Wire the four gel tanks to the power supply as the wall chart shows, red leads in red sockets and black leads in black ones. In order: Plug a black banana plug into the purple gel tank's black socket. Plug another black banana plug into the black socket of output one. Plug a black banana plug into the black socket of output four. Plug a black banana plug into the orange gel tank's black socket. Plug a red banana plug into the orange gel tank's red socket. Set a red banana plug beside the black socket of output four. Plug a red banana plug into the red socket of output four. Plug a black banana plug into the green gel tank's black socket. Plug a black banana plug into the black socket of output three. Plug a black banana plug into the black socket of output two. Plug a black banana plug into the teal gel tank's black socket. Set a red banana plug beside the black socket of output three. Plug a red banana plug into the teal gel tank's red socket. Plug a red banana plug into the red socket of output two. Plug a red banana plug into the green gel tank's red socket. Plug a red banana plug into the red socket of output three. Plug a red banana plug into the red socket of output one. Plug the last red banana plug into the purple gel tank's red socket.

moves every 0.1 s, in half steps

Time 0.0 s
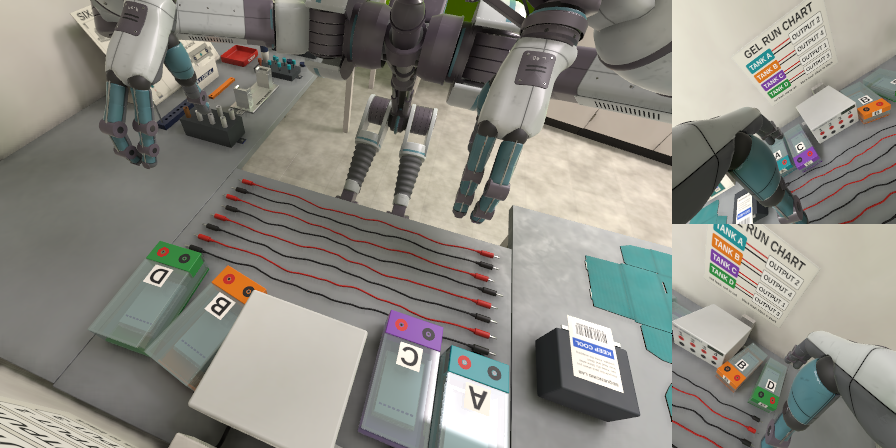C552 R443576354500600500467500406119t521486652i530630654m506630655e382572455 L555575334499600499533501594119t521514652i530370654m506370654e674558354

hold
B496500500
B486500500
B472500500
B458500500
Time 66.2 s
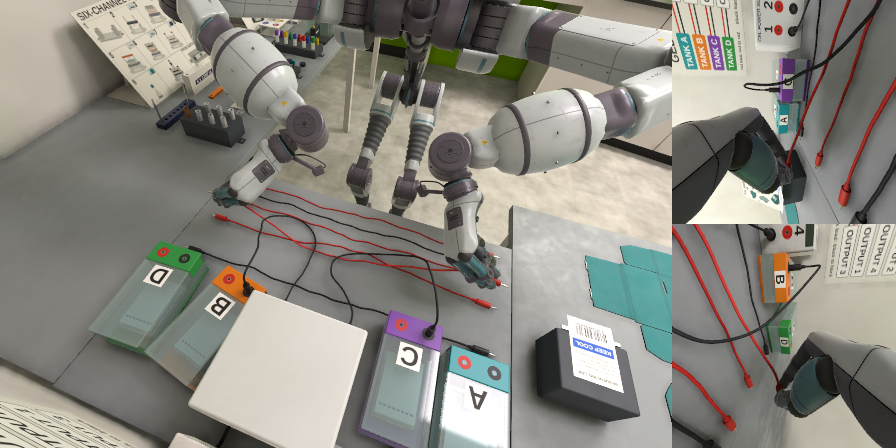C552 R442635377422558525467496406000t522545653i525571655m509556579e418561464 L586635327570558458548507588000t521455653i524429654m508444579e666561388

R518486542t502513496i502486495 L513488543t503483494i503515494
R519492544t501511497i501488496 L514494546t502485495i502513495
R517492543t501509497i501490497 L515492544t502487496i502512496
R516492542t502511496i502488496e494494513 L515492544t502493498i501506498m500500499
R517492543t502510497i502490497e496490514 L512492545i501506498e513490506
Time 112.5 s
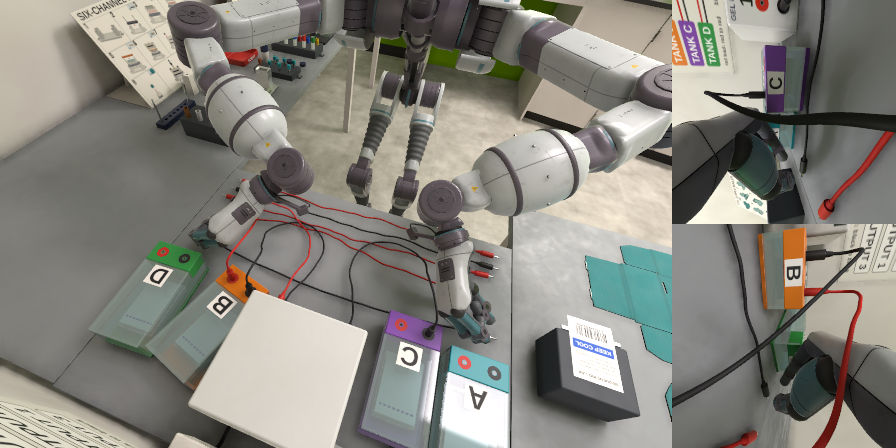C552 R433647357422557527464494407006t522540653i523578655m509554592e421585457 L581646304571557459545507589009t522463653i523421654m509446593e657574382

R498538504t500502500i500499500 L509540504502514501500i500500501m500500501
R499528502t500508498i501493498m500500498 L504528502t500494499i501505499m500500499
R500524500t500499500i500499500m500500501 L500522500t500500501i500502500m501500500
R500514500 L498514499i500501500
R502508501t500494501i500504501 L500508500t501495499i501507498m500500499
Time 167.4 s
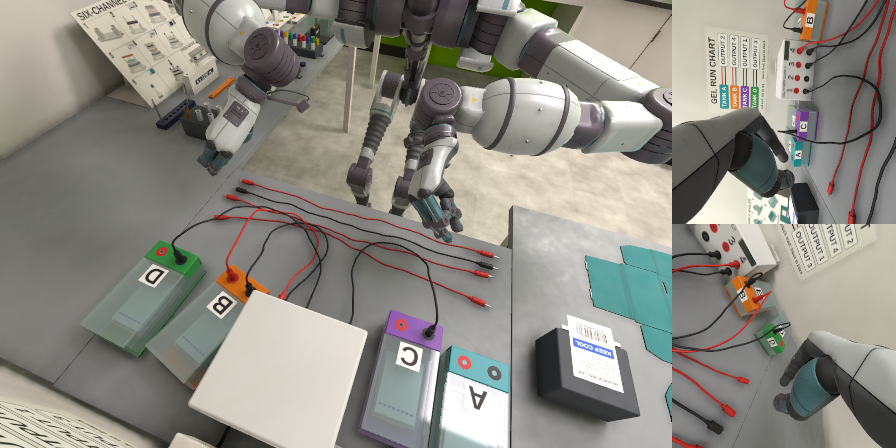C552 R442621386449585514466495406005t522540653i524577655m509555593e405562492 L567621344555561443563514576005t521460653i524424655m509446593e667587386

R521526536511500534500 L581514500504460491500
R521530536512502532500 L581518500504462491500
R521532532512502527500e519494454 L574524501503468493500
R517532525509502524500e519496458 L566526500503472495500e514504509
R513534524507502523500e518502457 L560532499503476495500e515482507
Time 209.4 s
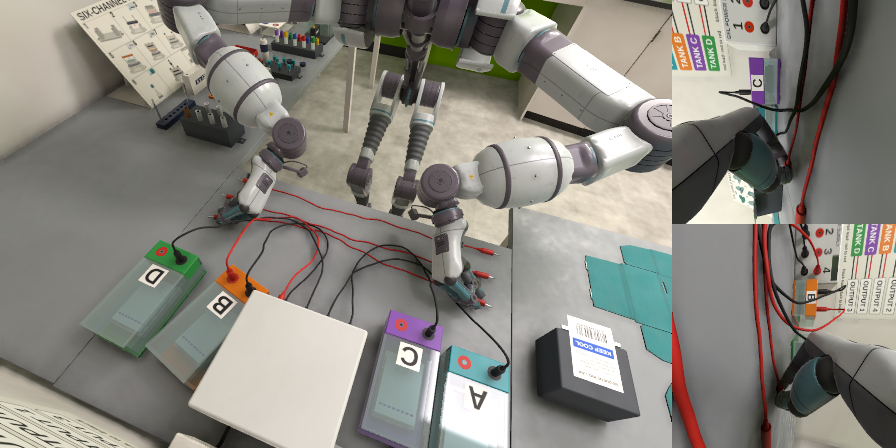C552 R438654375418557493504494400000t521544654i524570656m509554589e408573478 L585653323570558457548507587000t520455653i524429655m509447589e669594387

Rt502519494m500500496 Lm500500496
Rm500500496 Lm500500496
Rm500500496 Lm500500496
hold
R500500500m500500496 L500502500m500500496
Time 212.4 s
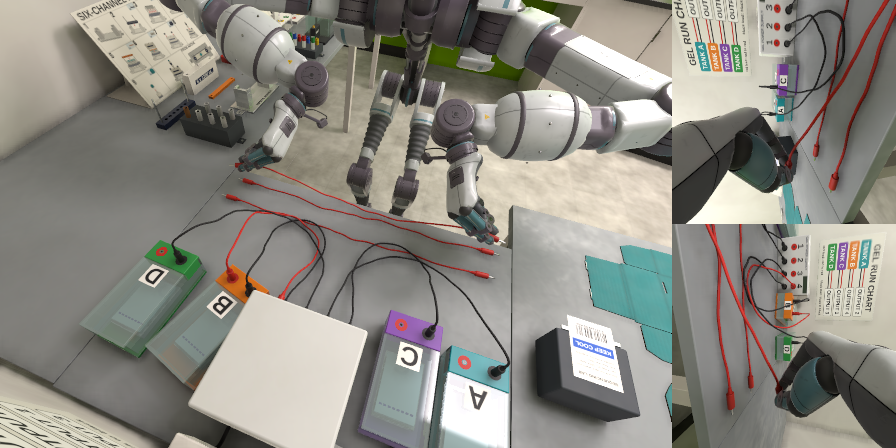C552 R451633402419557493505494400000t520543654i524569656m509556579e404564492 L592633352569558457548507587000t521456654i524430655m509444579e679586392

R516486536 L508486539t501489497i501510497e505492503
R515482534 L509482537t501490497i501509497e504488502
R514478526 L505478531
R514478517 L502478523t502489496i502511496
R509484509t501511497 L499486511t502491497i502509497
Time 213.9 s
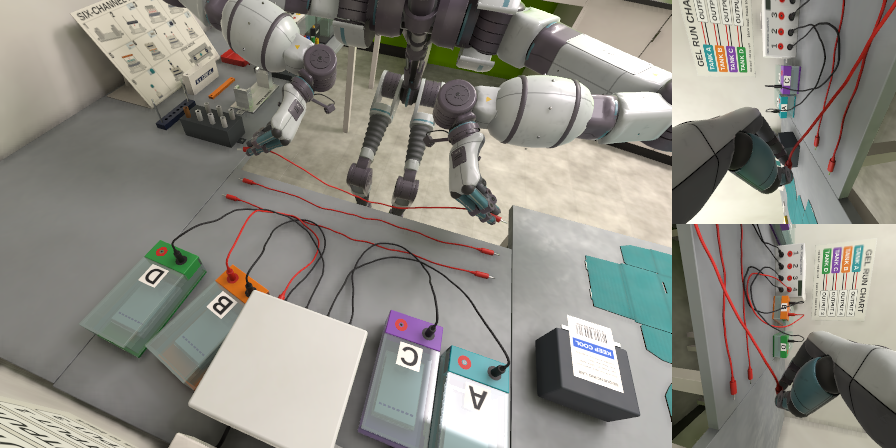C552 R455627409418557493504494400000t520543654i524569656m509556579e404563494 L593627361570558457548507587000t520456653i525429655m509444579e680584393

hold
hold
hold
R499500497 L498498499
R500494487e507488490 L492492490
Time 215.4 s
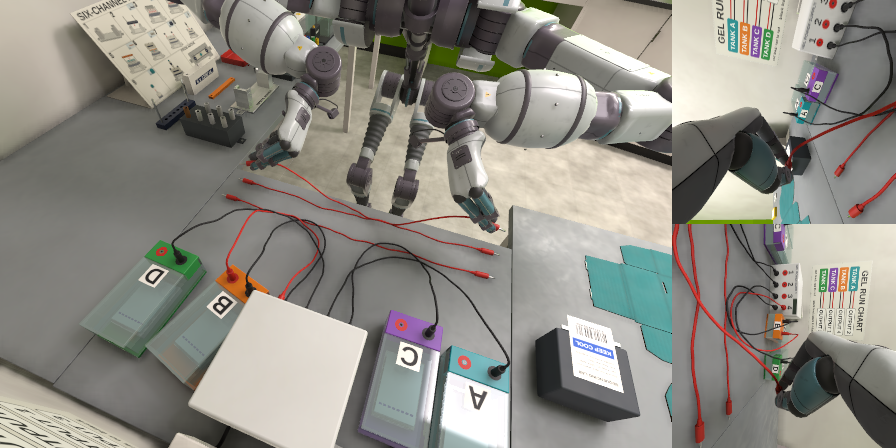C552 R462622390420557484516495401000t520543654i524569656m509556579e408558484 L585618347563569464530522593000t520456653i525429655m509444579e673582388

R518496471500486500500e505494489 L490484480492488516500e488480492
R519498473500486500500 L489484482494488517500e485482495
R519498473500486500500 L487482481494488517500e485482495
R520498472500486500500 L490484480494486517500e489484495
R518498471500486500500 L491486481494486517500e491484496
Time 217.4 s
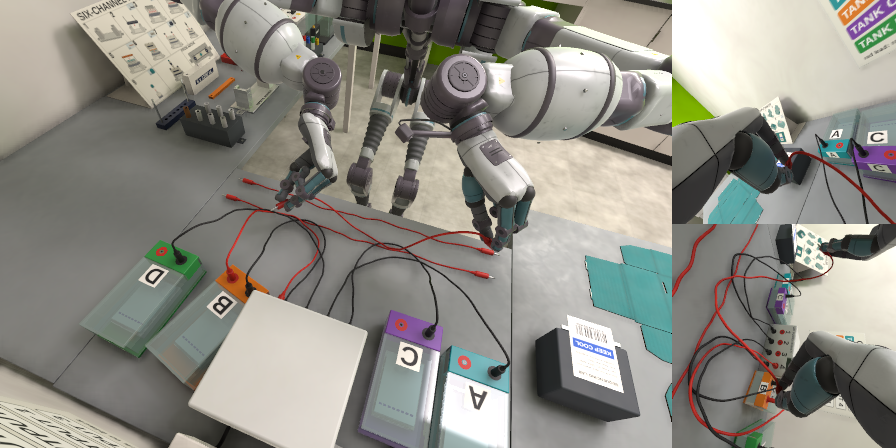C552 R483621359436557448562498422000t520543654i524569656m509556579e414554474 L574604326525591468460540582000t520456653i525429655m509444579e662570384

R518502475500486500500 L495494478494486517500e496476500
R516500474500486500500 L494494480494486517500e494472499
R517496473500486500500i502487496e503498495 L495492478494486517500t502490497i501510497e495470502
R518500475500486500500i502488496e504500491 L497498479494488517500t502490498i501509497e496472505
R518500475500486500500 L498498477494488517500e497476503
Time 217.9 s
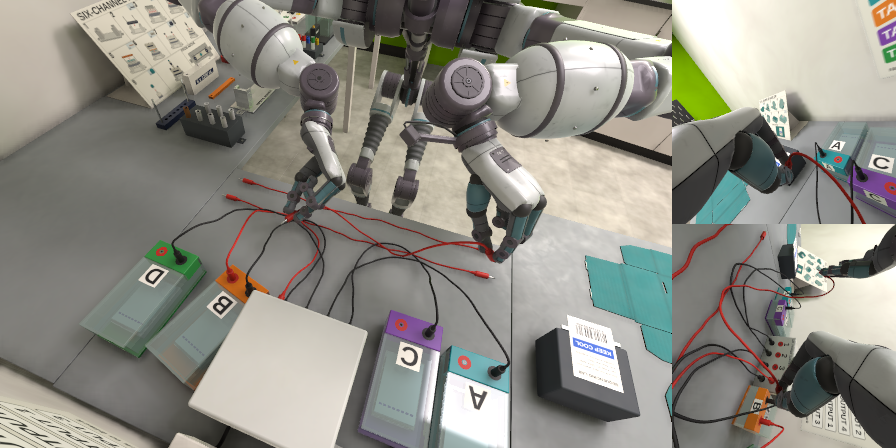C552 R488621352443557440572498430000t520543654i525569656m509556579e415555471 L572603320514593466444536574000t520456654i525430655m509444579e660563385

R519500473500486500500 L498498477492486516500i501510497e497474503
R517504473502486501500 L499504478494486517500i501509497e495480502
R517502473502486501500 L497504479494488517500e496492500
R517500473500486500500 L498506477494488517500e493506497
R519502473501486498500 L498510477494486517500e497512497
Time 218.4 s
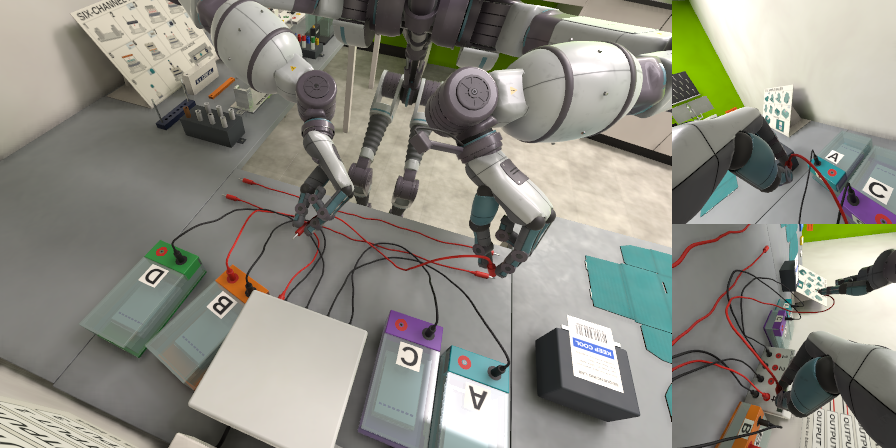C552 R493622345450557435579499439000t520543654i525569656m509556579e418554468 L571604314505593462431530565000t520456654i524429655m509444579e659560385

R518500471500486500500 L499508478494486517500
R520502472500486500500 L499510478492486516500
R520502472500486500500 L499512478492486516500
R517504473500486500500 L500516480494488517500
R518502471500486500500 L500516480494488517500
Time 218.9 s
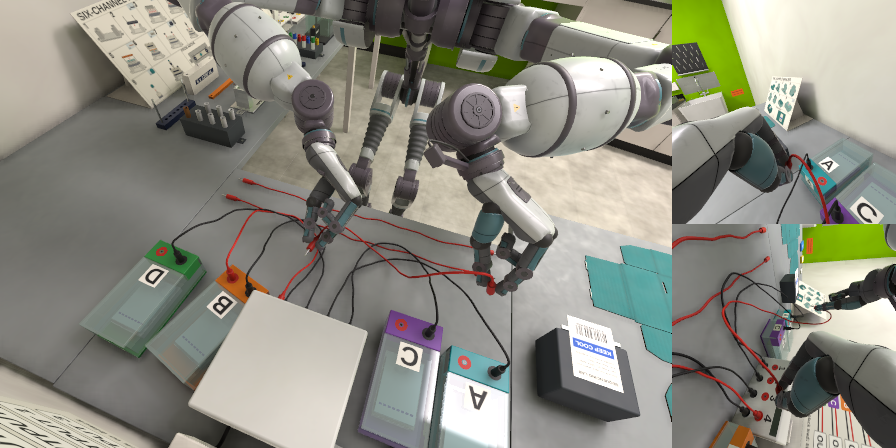C552 R499623336460557428587500451000t520543654i525569656m509556579e421553463 L570607308494590457418520553000t520456654i524429655m509444579e658564383

R518504471502488501500 L500518480493486519500
R519504469502488501500 L500520480493486519500
R520506467500486500500 L500522480492486516500
R519506469501486498500 L500524480492486516500e499518497
R517508468500488500500 L499524482494488517500e499518497
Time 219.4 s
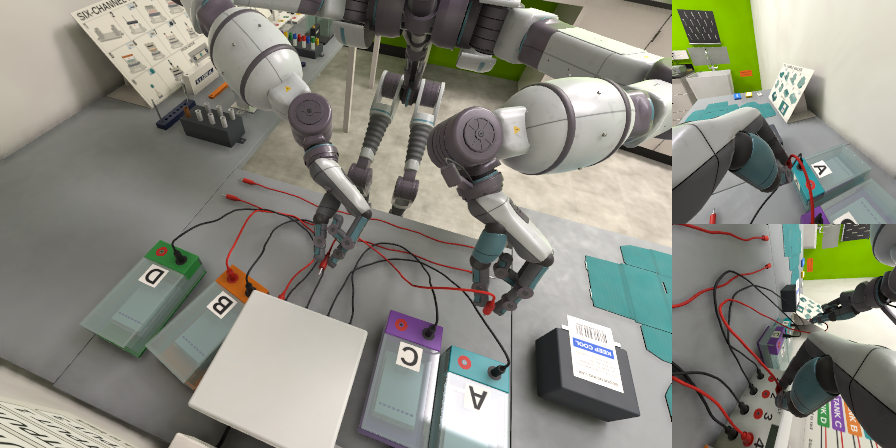C552 R504624328468558425592500461000t520543654i525569656m509556579e426551457 L570612302486586450410510542000t520456654i524429655m509444579e657570382

R518510466500490500500 L499526482494488517500e499522497
R517518464500492500500 L499532482495488515500e493520497
R516522461 L498536481497490512500
R509530467500498500500i502488496 L495542482497494507500
R500534476 L496542485
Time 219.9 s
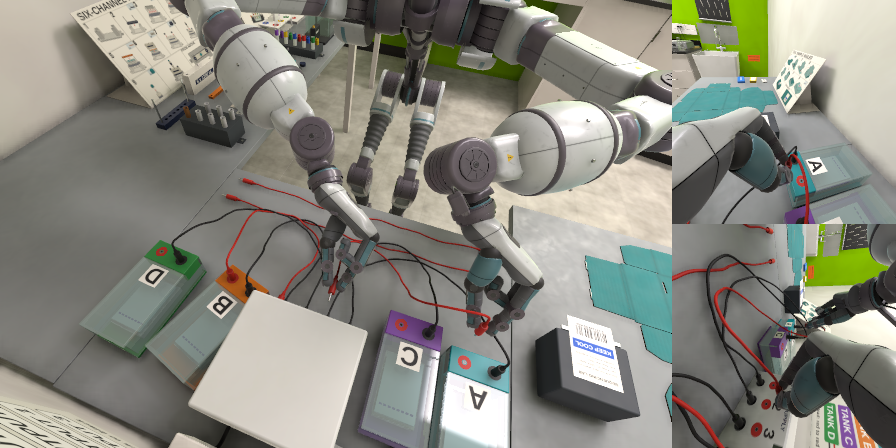C552 R508630318472558423594501466000t520543654i525569656m509556579e432553449 L569622297481582446405500532000t520456654i524429655m509444579e656576382

R497518488 L498522490
Ri501489496
R501496503
hold
hold
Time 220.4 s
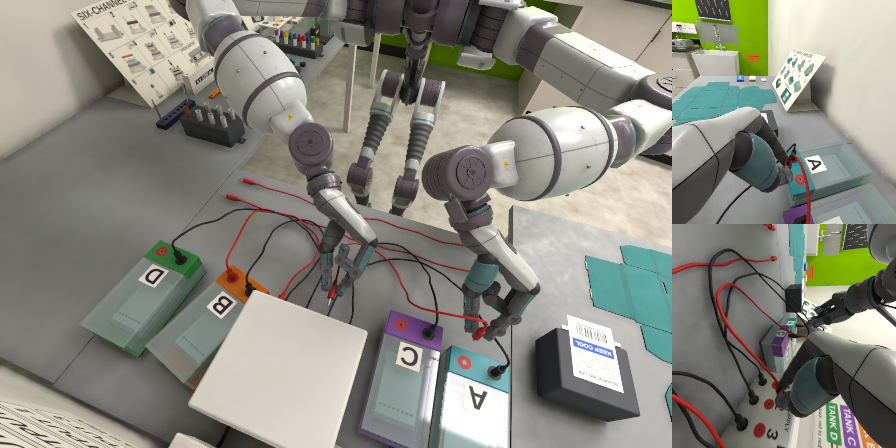C552 R508631317472558423594500466000t520543654i524569656m509556579e432556448 L569624296481581445405500533000t520456654i524429655m509444579e655578381

hold
L498502499
R500500500
L500500500
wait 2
R497514492 L494504484
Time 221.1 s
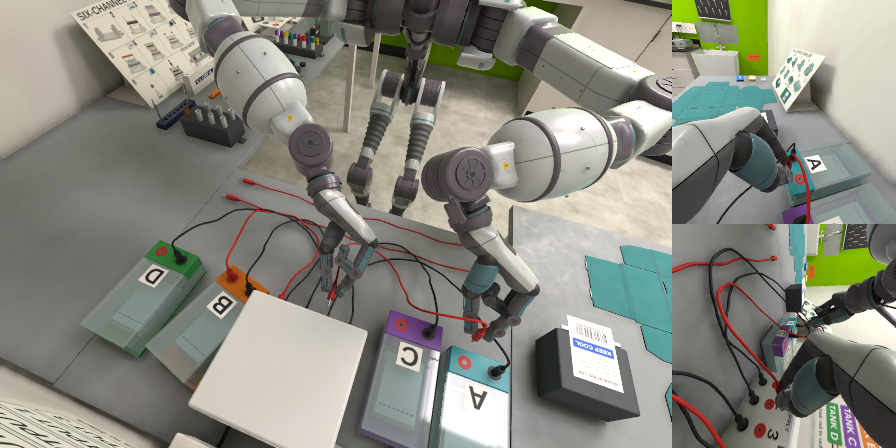C552 R508631317472558423594500466000t520543654i524569656m509556579e432556448 L569624296481582445405500533000t520456654i524429655m509444579e655578381

R493528486501500498500 L487510470501502503500
R491534482 L486518467e477500492
R491530481 L491520472500500500500t502489497i502510497e479500493
R495518487 L495512482t502490497i502509497
R497506492 L497508492
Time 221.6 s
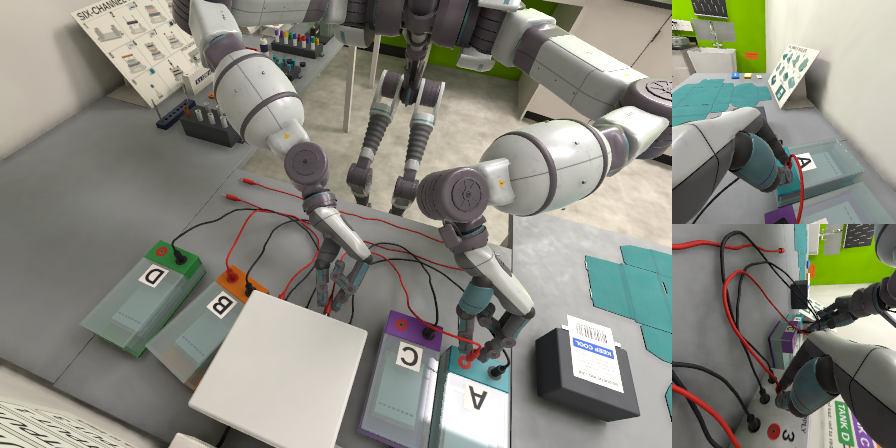C552 R506638313473558423594500466000t519543654i524569656m509556579e433562445 L566628289480582446406499533000t520456654i525429655m509444579e651579380

R499502497
L500502500
hold
hold
hold
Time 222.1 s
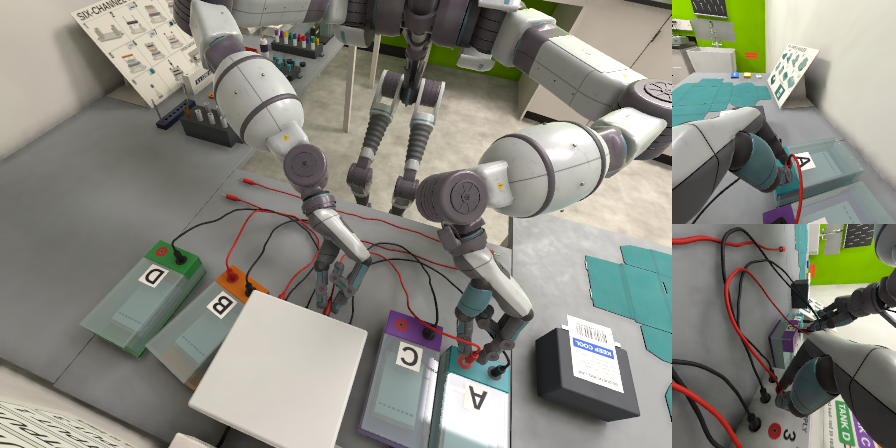C552 R506639312473558423594500466000t519543654i524569656m509556579e434562445 L566629288480582446406499533000t520456654i525429655m509444579e650580379

hold
L502498501
R500498500
hold
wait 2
R499500497500498500500 L500502500
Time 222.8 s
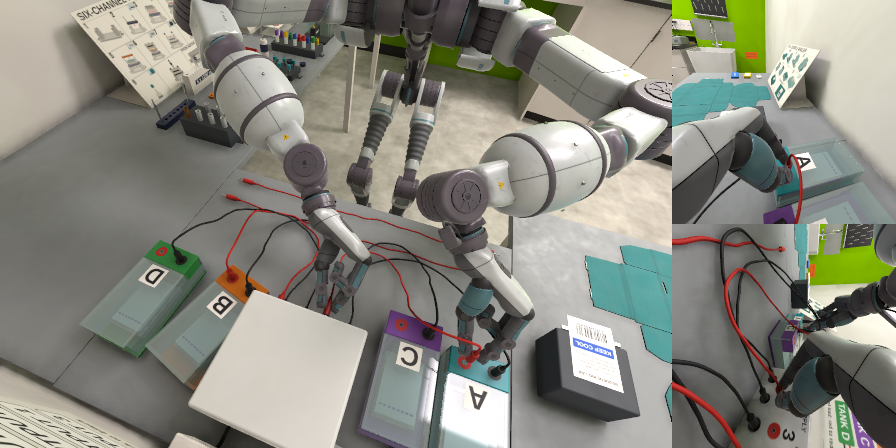C552 R506639312473558423594500466000t519543654i524569656m509556579e434562445 L566629288480582446406499533000t520456654i525429655m509444579e651580380

R498500495 L498506499
R497500492 L500508500
R499502493 L500508500
R500500496
R499500497 L499504502
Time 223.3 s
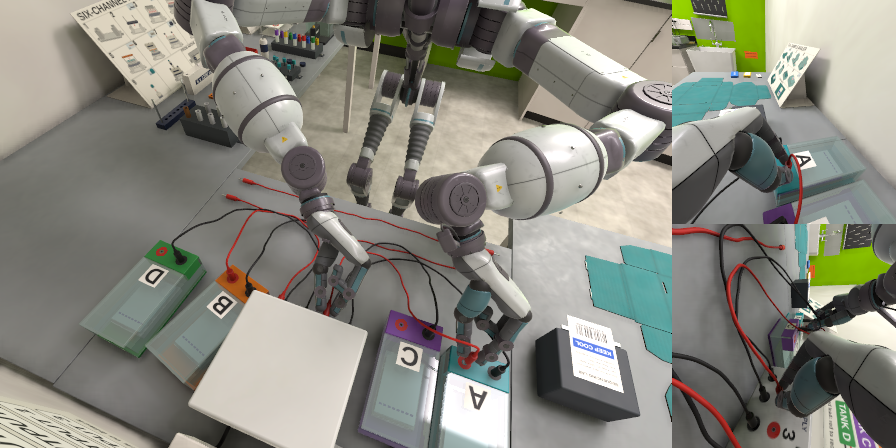C552 R505639310473558423594500467000t520543654i524569656m509556579e434561444 L566630288480582446406499533000t520456654i525429655m509444579e650580379

hold
R499500497 L500504500
R500500496
L500504500
hold
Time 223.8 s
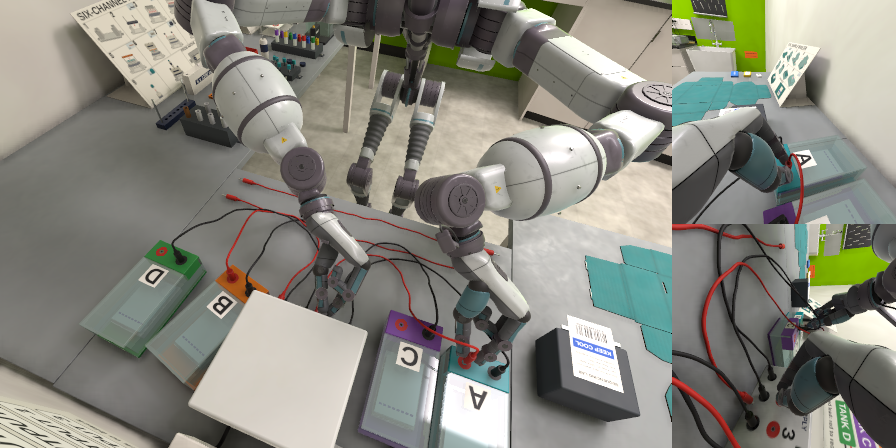C552 R505639310473558423594500467000t520548653i525563654m509556579e435561444 L566631288480582446406499533000t520456654i525429655m509444579e650581379

Rt502508498i501493498
Rt502509497i501492497
Rt502511497i502490497
Rt502513495i502488495
Rt503515495i503486495 L500502500
Rt503512496i502489496m500501499
Rt501504499i500497499m500501497 L500504500
Rt501500500i499501500m501500500 L501504498
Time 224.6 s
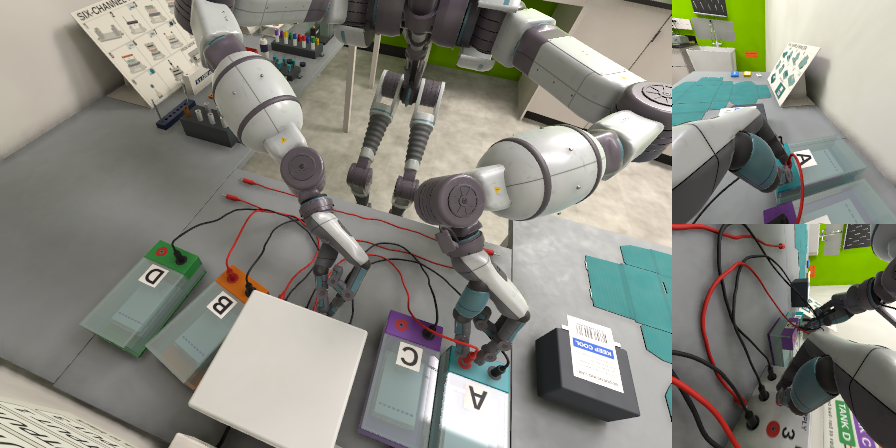C552 R505639310473558423594500467000t521548653i526563654m509557577e435561444 L566631288480582446406499533000t520456654i525429655m509444579e650581379

Rt501500499m500499504 L501506498
Rm500498506 Lt502490497i501510497
Rm500499505 L500506500t502488496i501512496
Rm500500503 L500506500t502486496i502514496
Ri500499500m500500502 Lt502485495i502515495
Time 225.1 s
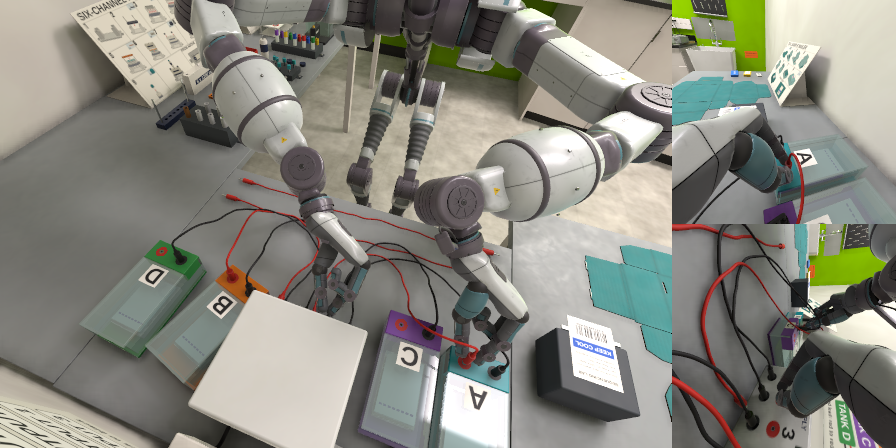C552 R505639310473558423594500467000t521547652i526564655m509555583e435561444 L566632288480582446406499533000t521455653i524429655m509444579e650582379

Rt501502500m500500502 L501506498t502483495i502517494
Rt501505499i501496498 Lt503482494i503518493
Rt502511497i502490496
Rt501505499i501496499m500500496
Rt501501500i499500500
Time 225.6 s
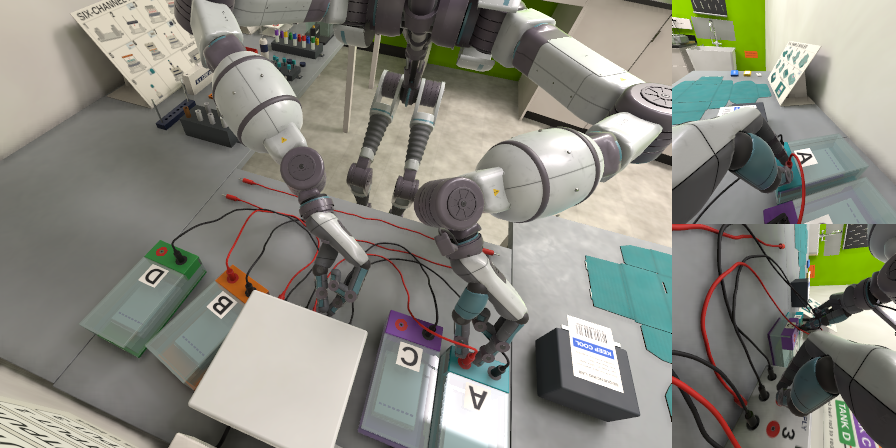C552 R505639310473558423594500467000t521549652i526564655m509555584e435561444 L566632288480582446406499533000t521455653i525430655m509444579e650582379

Ri499499500m500500499
Ri500499500m500500502 L498500499t502487496i501512496m500501503
Rm500500503 L498498499t501496498i499502498m500500507
L499498497t501503500i499495500m500501512
Ri500498499 Lt501504500i499495500
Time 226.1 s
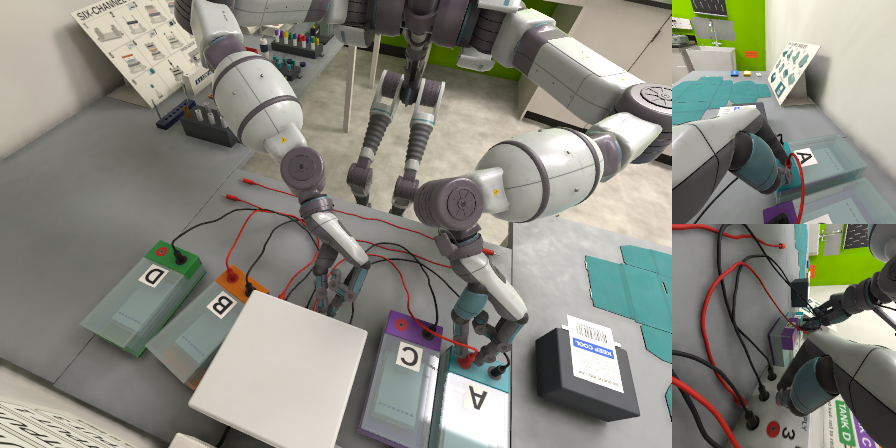C552 R505639310473558423594500467000t521548653i526564655m509555584e435561444 L566632288480582446406499533000t520456653i524428655m509445586e650582379

Rt500502499i500498499 L500498496t501504500i499495500m499500506
Lt501502500i500498500m499500503
Rm500500501 Lm500500503
L501502498
Lm500500501
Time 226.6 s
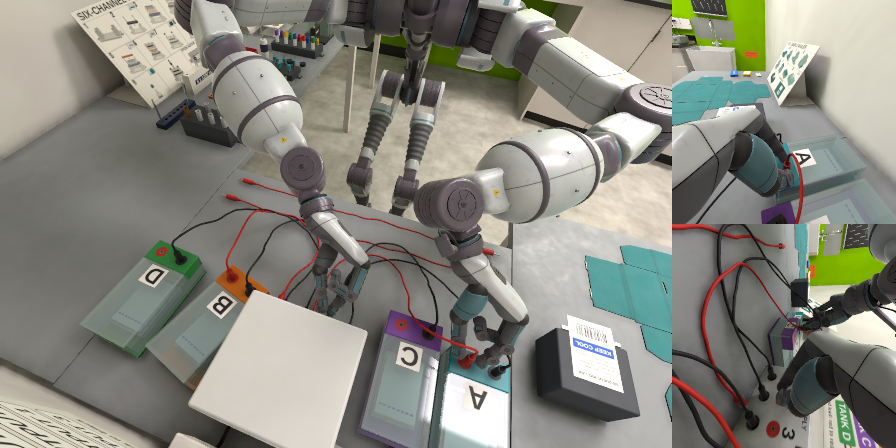C552 R505639310473558423594500467000t520548652i525564655m509555585e435561444 L566632288480582446406499533005t522460653i524424655m509446594e650582379

Lm500500499
Rt501503500 Lt500498500i500502500
Lt500495500i501505500
Li501505500
Lt499500500i501506500
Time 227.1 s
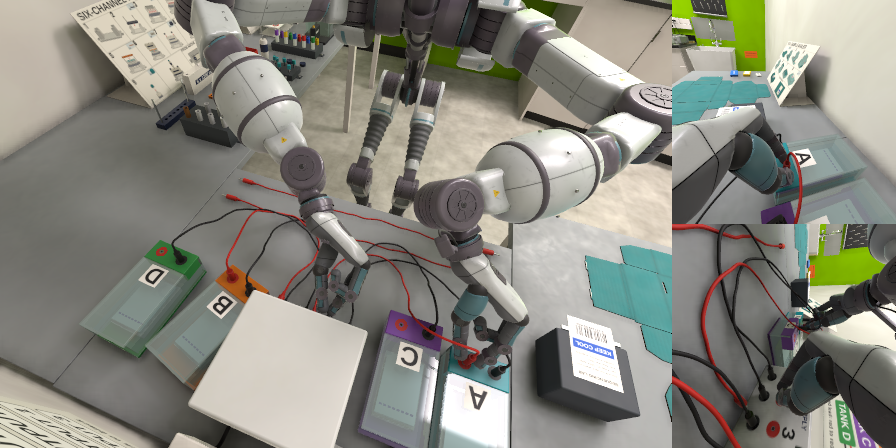C552 R505639310473558423594500467000t520548653i525565655m509555585e435561444 L566632288480582446406499533001t522457654i524427656m509446593e650582379

Lt500492498i501508498
Lt502476492i503523491m500500496
Lt504462484i506534482
L500500500t506460482i508537480m500500496
Lm500500496
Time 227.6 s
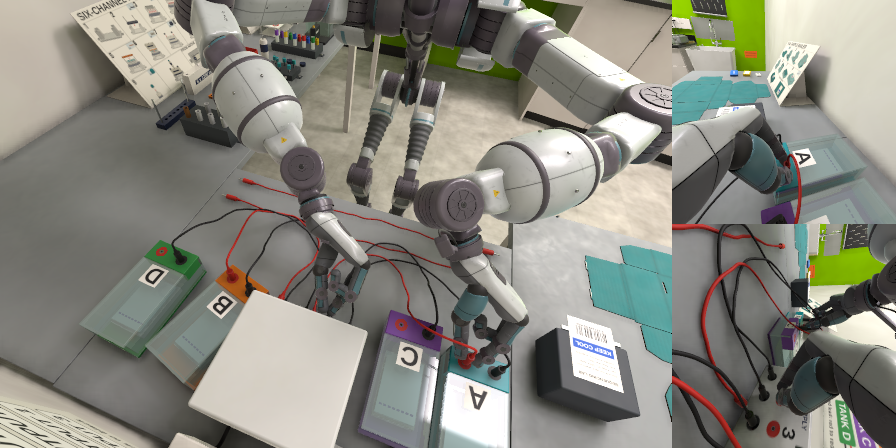C552 R505639310473558423594500467000t521548653i525565655m509555585e435561444 L566632288480582446406499533000t520456653i524431655m509446588e650582379

L500502500m500500496
Rt501502499 L501506498m500500496
L501512498t506460482m500500496
L501520498501500498500
L501526498i507537481m500500496
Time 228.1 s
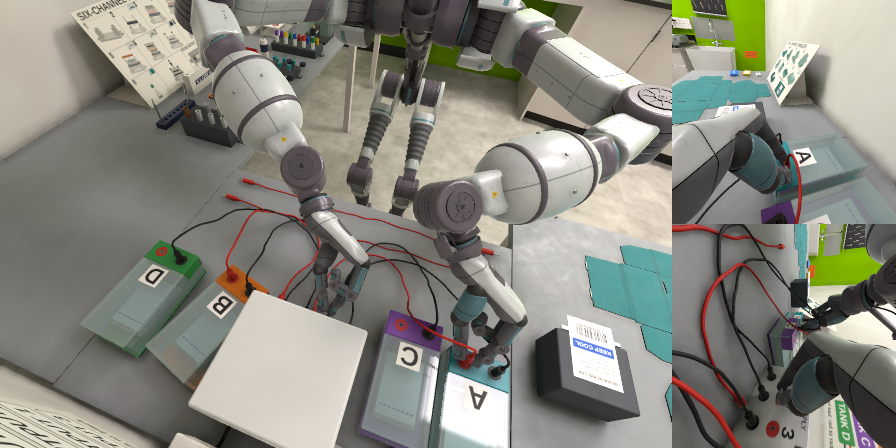C552 R505638310473558423594500467000t521548652i525565655m509555585e435561444 L566634288480582446406499533000t520456653i524431655m509445582e650583379

L501532498e496506498
L499532497
L500536496i507538480m500499498
L500538496
hold
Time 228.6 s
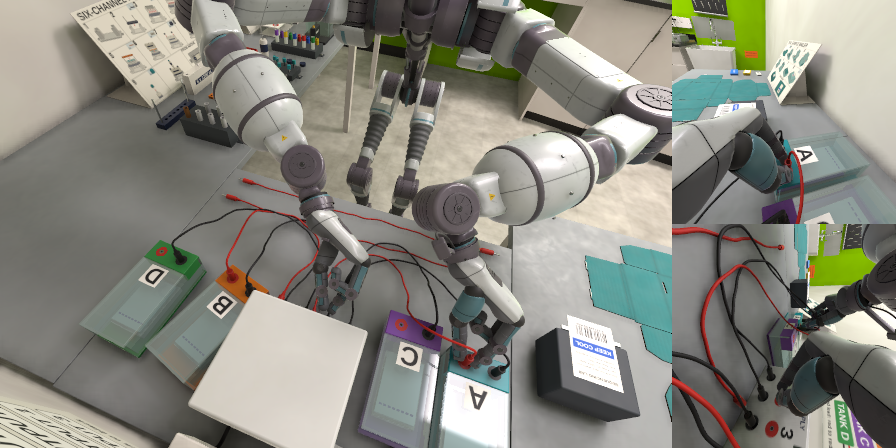C552 R505638310473558423594500467000t521548652i525565655m509555585e435561444 L566635288480581445406500533000t521455653i525430655m509444578e650583379

L499532493
hold
L499530493t506462482i507537480
Rt501500500i500501500m500500502 L499518493t504471488i505528487m500500502
Rt500495501i499507501m500499505 L500506496t502490496i501509496m500501509
Rt501493501i499510501m500500507 L500498496t501504500i499495500m500500509
R499502497i499509500 L499492497t501505500i499493500m500501510
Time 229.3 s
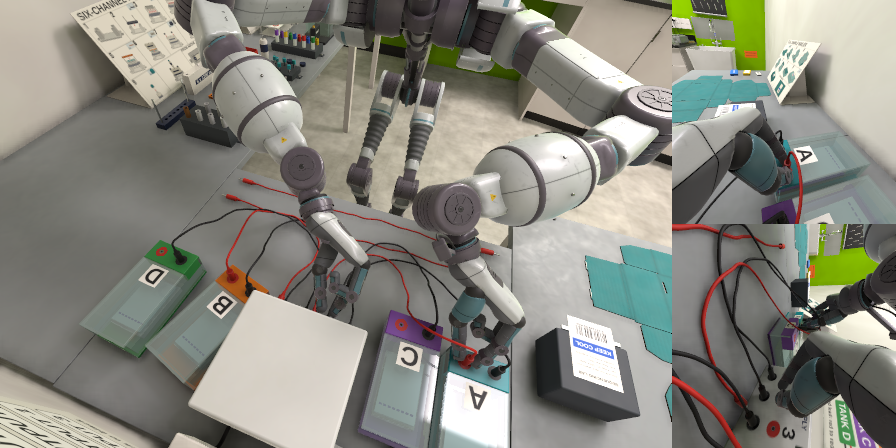C552 R505639310473558423594500467000t521544653i525571656m509554590e435561444 L566635288481582446406499533000t520457653i524429655m509445586e650583379

L501488503t501505500i499493500m500500507
L503484508t501503500m500501506e504486502
Ri499500500 L506476511t501501500i500499500m499500504
L506466516t500499500
L507466519500508500500m500499500
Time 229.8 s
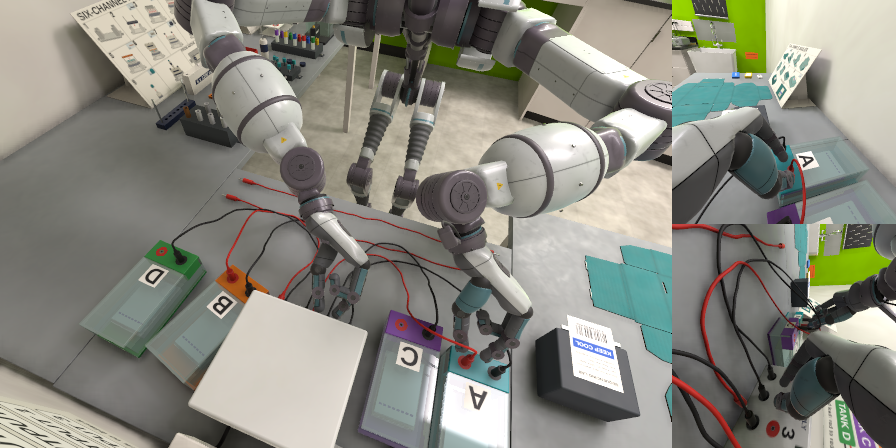C552 R505638310473558423594500467003t522541653i524575655m509555593e435561444 L567630289481582446406500533006t522461653i524423655m508446594e652580380

L508464517500516500500i500501500m500500499
L510470511502526501500m500500498e547480517
L507478508502534501500m500500499
L508484506500536500500
L506486505499536502500
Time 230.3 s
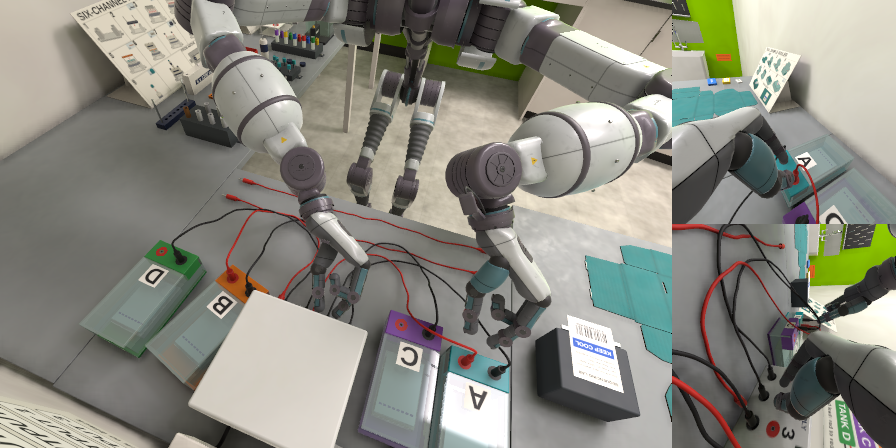C552 R505638310473558423594500467003t522541653i524575655m509555593e435561444 L568622293470582451415500552005t521460653i524424655m508446593e665577385

L507484503499536502500
R501500503 L507484503501536503500e555492528
R505498518 L506486501502536501500
R510496535500502500500 L506486501500538500500
R511494552499504497500 L505486503499538502500
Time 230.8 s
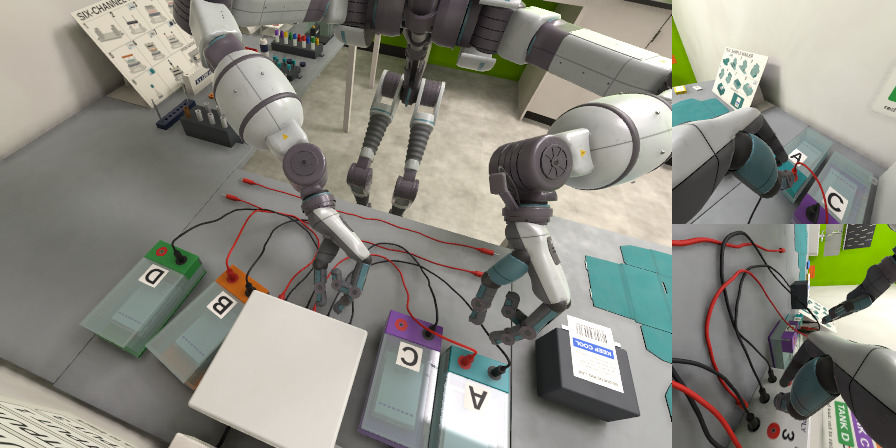C552 R506638313473558423594500466003t522541653i524575655m509555593e433562446 L569618295454582466440500580005t521460653i524424655m508446593e678576392

R511498567497504497500e457528540 L508486502501536503500
R508502583497504497500e450532550 L506486501501536503500
R505512590498506495500e448540555 L505484498499536502500
R498526581498506495500e455554550 L507486499500536500500
R497540563497506497500 L507486499502538501500
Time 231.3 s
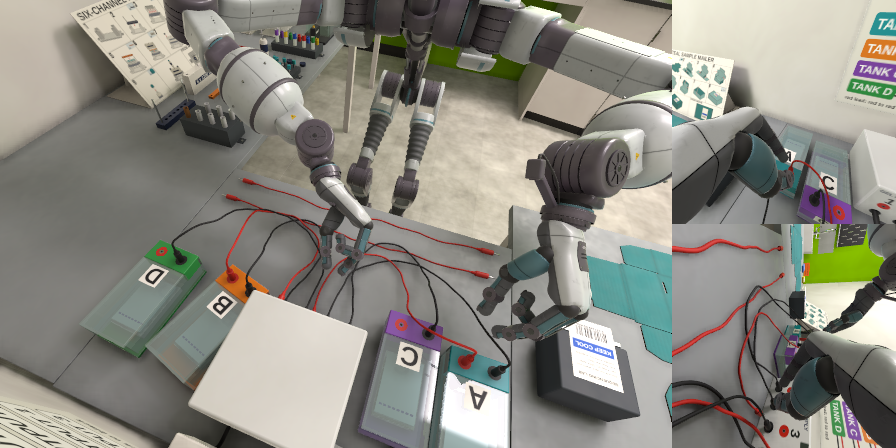C552 R508639333472558423593496462003t522541653i524575655m509555593e420572459 L570614296446582481466500594005t521460653i524424655m508446593e687576397

R497548536499504497500 L511498496501538503500e518500513
R500546515499502497500 L510508493501536503500e515500511
R500540504 L508516493501536503500
R500532500 L505518494499536502500
R500528500 L504520495500536500500
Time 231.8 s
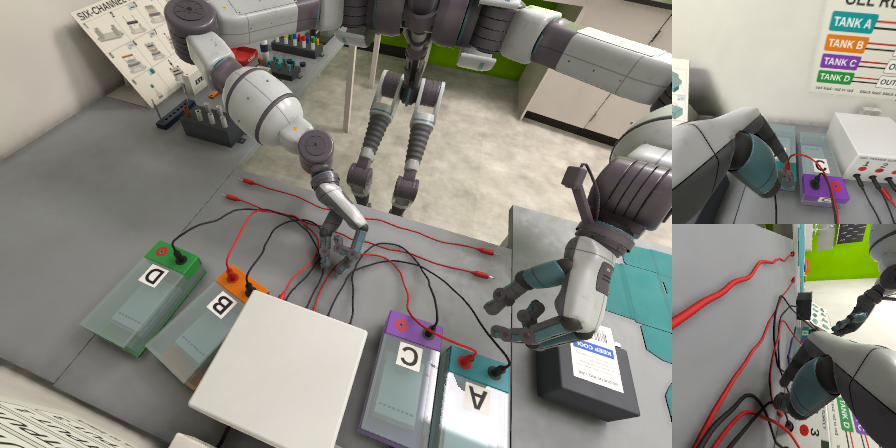C552 R507651340471557424591493460003t522541653i524575655m509555593e417585462 L572615296443582502504500600005t521460653i524424655m508446593e689577399

R500518500 L502520496502534501500
R500512500 L502524496501526503500
L501528498499518502500
R500506500 L501520498
L498508499
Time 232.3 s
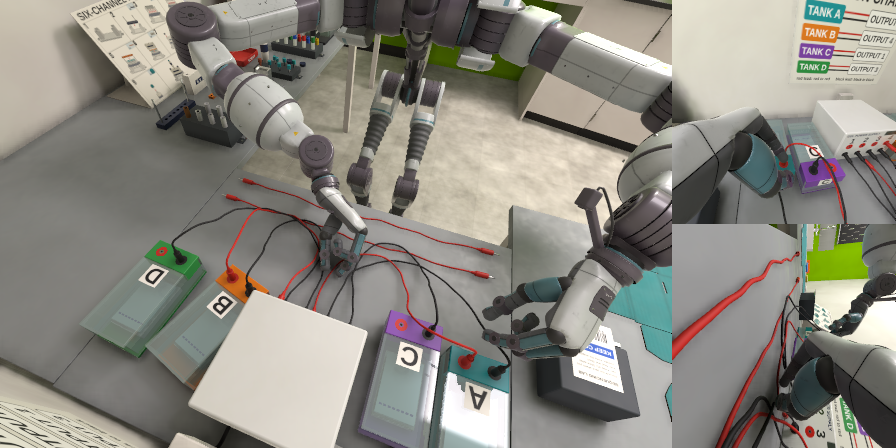C552 R507654340470557423591494460003t519541653i524575655m509555593e417587462 L573621296444582514525500597005t521460653i524424655m508446593e688582398

Rt503500500
Rt504500500
hold
Rt505500501
hold
Rt506500501 L499502497
hold
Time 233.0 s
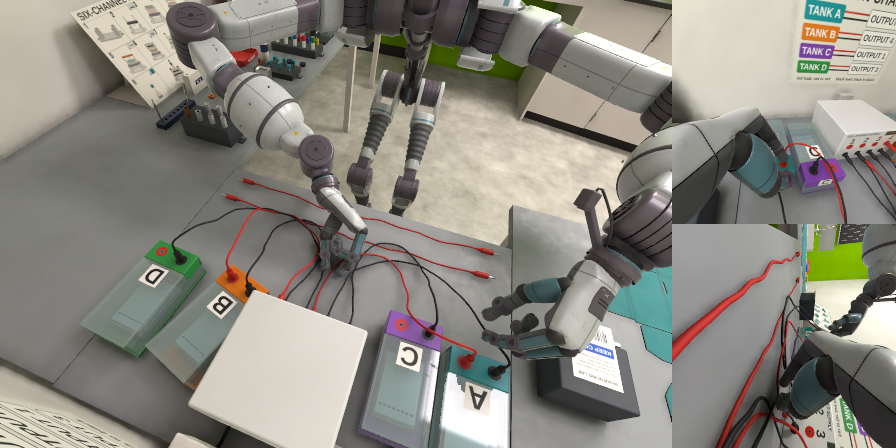C552 R507654340470557423591494460003t519541653i524575655m509555593e417587462 L573621295444582514524500597005t521460653i524424655m508446593e688582398

Rt506500500
Rt506500500
Rt507500500
R500502500
R500494500
R506494507
R514498517t505500500
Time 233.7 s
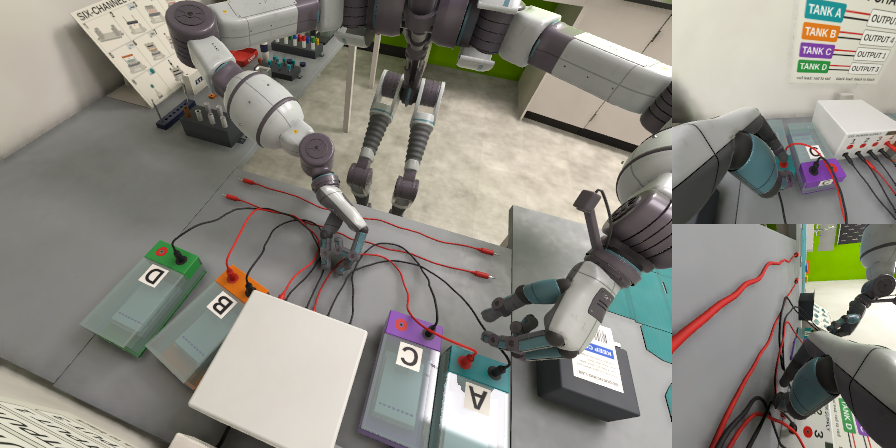C552 R508653341471557423591494460003t524541653i524575655m509555593e417586462 L573621295444582514524500597005t521460653i524424655m508446593e687582398

R515504520t503500500
R508510512t501500500
R501512503t499500500
R500512500
Re502496496
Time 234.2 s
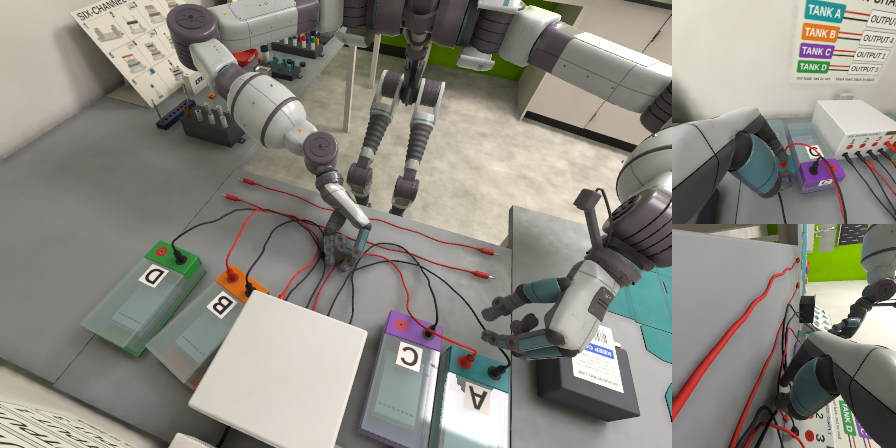C552 R510654343470557423591494460003t521542653i524575655m509555593e417588463 L573621295444582514524500597005t521460653i524424655m508446593e687582398

Le500494500
hold
hold
Rt504499501
Rt502503500i501496500
R499506497t501505500i501494500
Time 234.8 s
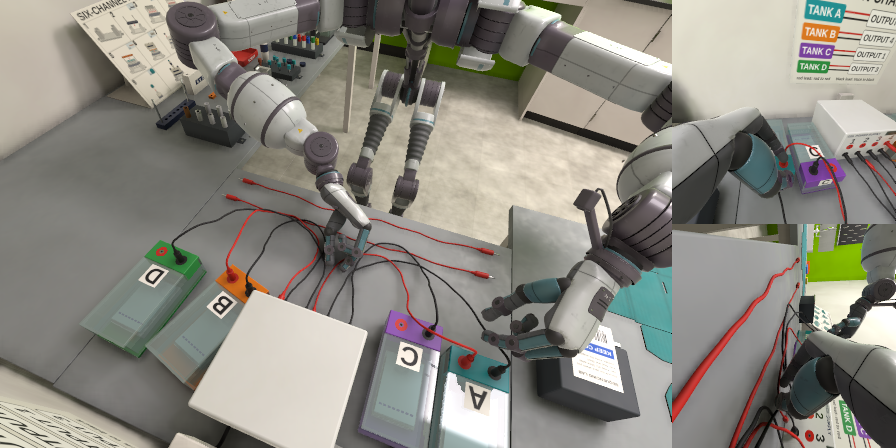C552 R510654343470557423591493460002t520542653i524574656m509555593e417587462 L573621295444582514524500597005t521460653i524424655m508446593e687582398

Ri501494500
R497506497t501505500i501492499
Rt500504500i501492499
Rt500504500i501491498
Rt500504500i501491498
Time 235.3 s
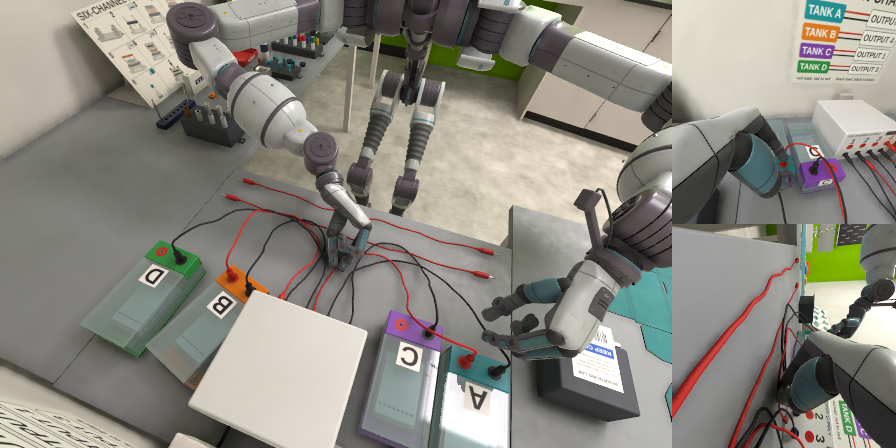C552 R510654343471557423591493460000t521549653i524569656m509555593e417587462 L573621295444582514524500597005t521460653i524424655m508446593e687582398

Rt500504500
R500506504t500505500
R505506518t500503499i501494498
R512506527t501506498i502491498m500500498
R513506530t501511496i502488496m500499496
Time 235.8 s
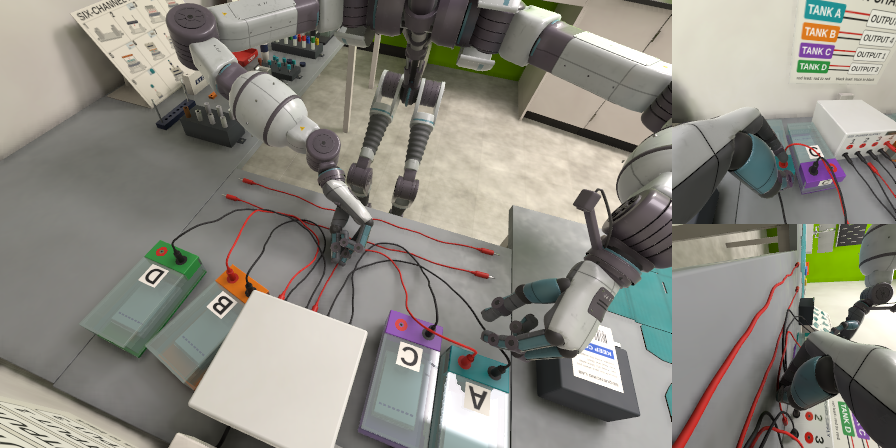C552 R511654347471557423591493460000t521551654i525566655m509555592e417588463 L573621295444582514524500597005t521460653i524424655m508446593e687582398

R515506529t501512496i502488496
R513506528m500500496
R513506528m500500496
R513506528m500500496
R514506531m500500496
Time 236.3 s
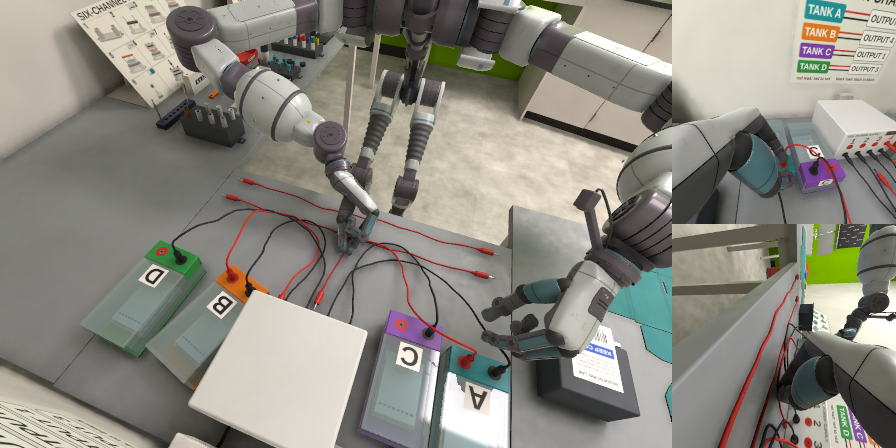C552 R515654355471557423591493460000t520552653i525566655m509554585e415590465 L573621295444582514524500597005t521460653i524424655m508446593e687582398

R513506530m500500496
R511506523m500500496e502492496
Rm500500496e503492495
Rm500501497
hold
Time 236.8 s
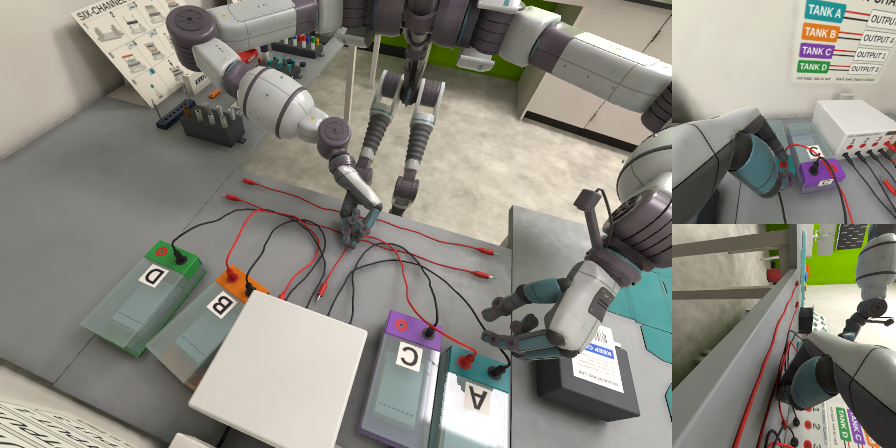C552 R517654358471557423591493460000t520551653i525566655m509555579e415590466 L573621295444582514524500597005t521460653i524424655m508446593e687582398

Rm500501499
hold
hold
hold
hold
